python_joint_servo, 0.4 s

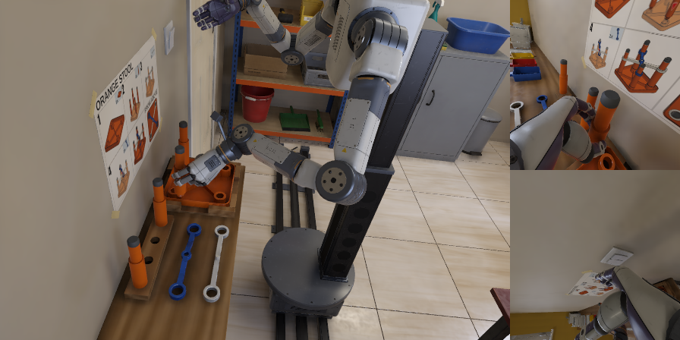R joints 26 32 -12 124 -105 56 -81, 506 -66 544, -3 99 14, 90 8 -43, 96, tips 15 -12 123, 21 106 124, 4 106 125, -13 107 122, -28 104 102. L joints 9 41 -43 107 -22 -69 145, 543 270 157, 70 -26 -67, -34 -94 1, 29, tips 15 -23 124, 24 -67 125, 6 -67 125, -10 -42 56, -22 -41 51. Torso joints 887. Base. Camera 347 1073 839, -2 -78 -62, -99 -5 10
right.servo_j([0.451, 0.551, -0.207, 2.167, -1.833, 0.982, -1.422])
right.gripper.move(0.096)
right.move_thumb(0.015, -0.012, 0.123)
right.move_index(0.021, 0.106, 0.124)
right.move_middle(0.004, 0.106, 0.125)
right.move_ring(-0.013, 0.107, 0.122)
right.move_little(-0.028, 0.104, 0.102)
left.servo_j([0.152, 0.710, -0.758, 1.863, -0.390, -1.204, 2.538])
left.gripper.move(0.029)
left.move_thumb(0.015, -0.023, 0.124)
left.move_index(0.024, -0.067, 0.125)
left.move_middle(0.006, -0.067, 0.125)
left.move_ring(-0.010, -0.042, 0.056)
left.move_little(-0.022, -0.041, 0.051)
torso.move(0.887)
base.move(0.000, 0.000, 0.000)

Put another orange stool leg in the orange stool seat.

right.servo_j([0.451, 0.552, -0.206, 2.167, -1.832, 0.982, -1.423])
left.servo_j([0.200, 0.637, -0.775, 1.809, -0.390, -1.226, 2.496])
left.gripper.move(0.015)
left.move_thumb(0.017, -0.044, 0.118)
left.move_index(0.023, -0.056, 0.122)
left.move_middle(0.005, -0.056, 0.121)
left.move_ring(-0.010, -0.042, 0.057)
left.move_little(-0.021, -0.041, 0.051)
